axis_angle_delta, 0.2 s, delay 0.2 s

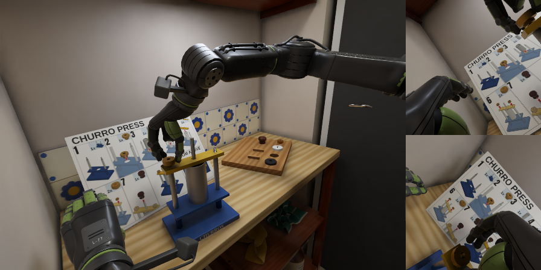R 506 151 219, 0 0 -100, 97 26 0, 34, tips 15 21 124, 24 71 126, 6 70 125, -10 41 66, -22 39 60. L 510 319 131, 76 -14 -64, -63 11 -77, 96, tips 15 12 123, 21 -106 124, 4 -106 125, -13 -107 122, -28 -104 102. Base. Camera 143 384 407, 68 -66 -32, -72 -69 -9

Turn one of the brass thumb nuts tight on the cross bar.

right position: -2.4 3.2 0.0; rotation: -0.22 -0.70 -0.68 0.1; gripper: 3.4; thumb: 0.1 0.1 0.0; index: 0.0 0.1 0.0; middle: 0.0 0.1 0.0; ring: 0.0 0.0 0.0; little: 0.0 0.0 0.0
left position: 0.0 0.0 0.0; middle: 0.0 0.0 0.0
base: 0.0 0.0 0.0
